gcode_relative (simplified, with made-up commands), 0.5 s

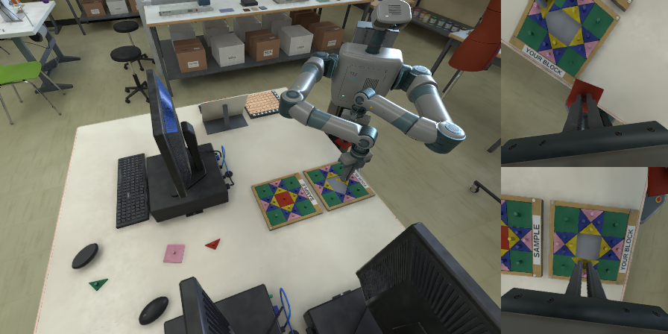R 600 24 101, -1 -1 -100, -60 80 0, 11. L 360 -1 128, -1 -1 -100, -12 -99 1, 11. Base. Camera 1377 -173 959, -61 -22 -76, -34 94 0

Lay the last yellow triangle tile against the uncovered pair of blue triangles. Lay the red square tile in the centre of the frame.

T1 G91 G1 X2.5 Y7.5 Z-45.6 A0.0 B0.0 C1.7 S6.9
T2 G91 G1 X0.0 Y0.0 Z0.0 A0.0 B0.0 C0.0 S6.9
